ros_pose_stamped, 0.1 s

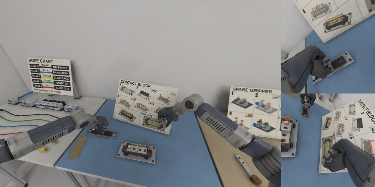R 560 -149 102, 0 0 -100, 71 71 0, 8, tips 15 30 125, 15 63 126, 7 44 74, -10 40 66, -21 39 59. L 582 219 32, 0 0 -100, -98 20 0, 2, tips 15 -32 124, 16 -55 126, 6 -44 72, -10 -40 63, -21 -40 57. Base. Camera 125 -2 578, 86 -2 -52, -3 -100 0
right_pose: {position: {x: 0.5598, y: -0.1489, z: 0.1022}, orientation: {x: -0.382, y: -0.924, z: -0.001, w: 0.000}}
right_gripper: {position: 0.0083}
right_thumb: {thumb_x: 0.0150, thumb_y: 0.0299, thumb_z: 0.1248}
right_index: {index_x: 0.0151, index_y: 0.0630, index_z: 0.1256}
right_middle: {middle_x: 0.0067, middle_y: 0.0436, middle_z: 0.0742}
right_ring: {ring_x: -0.0096, ring_y: 0.0400, ring_z: 0.0662}
right_little: {little_x: -0.0212, little_y: 0.0389, little_z: 0.0591}
left_pose: {position: {x: 0.5824, y: 0.2187, z: 0.0319}, orientation: {x: -0.632, y: 0.775, z: 0.001, w: 0.001}}
left_gripper: {position: 0.0019}
left_thumb: {thumb_x: 0.0153, thumb_y: -0.0323, thumb_z: 0.1240}
left_index: {index_x: 0.0163, index_y: -0.0545, index_z: 0.1258}
left_middle: {middle_x: 0.0064, middle_y: -0.0439, middle_z: 0.0722}
left_ring: {ring_x: -0.0099, ring_y: -0.0403, ring_z: 0.0635}
left_little: {little_x: -0.0214, little_y: -0.0396, little_z: 0.0570}
base: {forward: 0.0000, left: 0.0000, turn_left: 0.000}

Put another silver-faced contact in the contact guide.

right_pose: {position: {x: 0.5595, y: -0.1490, z: 0.1025}, orientation: {x: -0.382, y: -0.924, z: -0.001, w: 0.000}}
right_gripper: {position: 0.0080}
right_thumb: {thumb_x: 0.0149, thumb_y: 0.0298, thumb_z: 0.1248}
right_index: {index_x: 0.0150, index_y: 0.0627, index_z: 0.1256}
right_middle: {middle_x: 0.0067, middle_y: 0.0436, middle_z: 0.0744}
right_ring: {ring_x: -0.0097, ring_y: 0.0400, ring_z: 0.0655}
right_little: {little_x: -0.0209, little_y: 0.0389, little_z: 0.0592}
left_pose: {position: {x: 0.5742, y: 0.2062, z: 0.0491}, orientation: {x: -0.632, y: 0.775, z: 0.001, w: 0.000}}
left_gripper: {position: 0.0000}
left_thumb: {thumb_x: 0.0163, thumb_y: -0.0433, thumb_z: 0.1210}
left_index: {index_x: 0.0180, index_y: -0.0424, index_z: 0.1210}
left_middle: {middle_x: 0.0064, middle_y: -0.0439, middle_z: 0.0692}
left_ring: {ring_x: -0.0099, ring_y: -0.0403, ring_z: 0.0605}
left_little: {little_x: -0.0203, little_y: -0.0406, little_z: 0.0550}
base: {forward: 0.0002, left: 0.0000, turn_left: 0.000}
